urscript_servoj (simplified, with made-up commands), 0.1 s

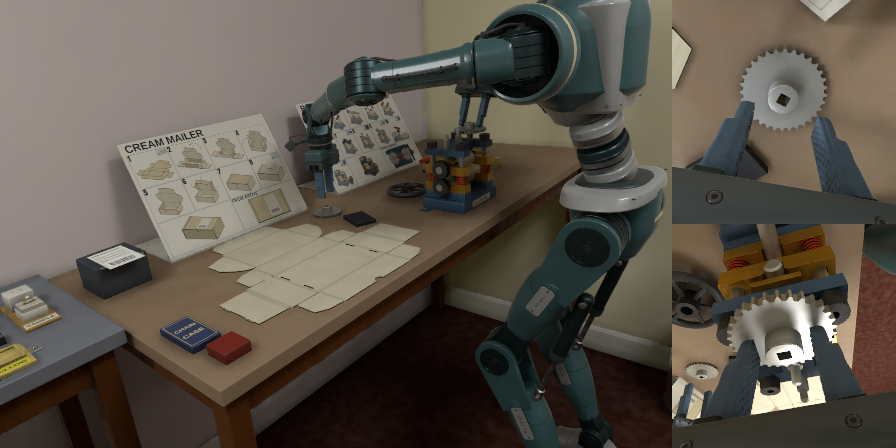R joints 109 46 -110 132 -81 52 -8, 325 -65 208, 1 42 -91, -100 1 -1, 41. L joints 86 26 -109 53 -80 72 -134, 599 241 67, -1 0 -100, 35 -94 0, 46. Torso joints 419. Base. Camera -399 1211 471, 67 -66 -34, -73 -68 -10
right: servoj([1.9055, 0.8068, -1.9176, 2.3097, -1.4175, 0.9149, -0.1328])
right: rq_move(160)
left: servoj([1.5002, 0.4548, -1.9016, 0.9258, -1.3944, 1.2515, -2.3368])
left: rq_move(148)
set_torso([0.419])
set_base([0.000, 0.000, 0.0000])

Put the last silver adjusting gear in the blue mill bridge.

left: servoj([1.4476, 0.4253, -1.8996, 0.8578, -1.3991, 1.2174, -2.3687])
set_base([0.000, 0.000, -0.0004])
